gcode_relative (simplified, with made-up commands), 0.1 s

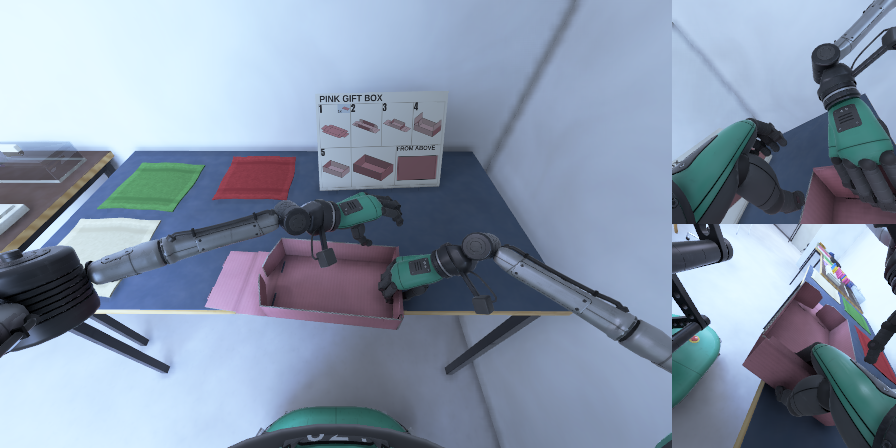R 377 -147 22, 0 5 -100, 5 100 5, 4, tips 16 46 122, 21 65 124, 4 65 124, -12 64 121, -27 65 109. L 482 -105 140, 19 -51 -84, -32 78 -54, 66, tips 15 -7 125, 21 -88 125, 4 -87 125, -13 -87 122, -27 -90 109. Base. Head 0 44. Camera 111 0 576, 67 0 -74, 0 -100 0

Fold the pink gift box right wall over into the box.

T1 G91 G1 X0.0 Y0.0 Z0.0 A0.0 B0.0 C0.0 S0.0
T2 G91 G1 X-1.6 Y-7.2 Z-0.1 A-1.1 B-0.1 C-2.8 S65.8
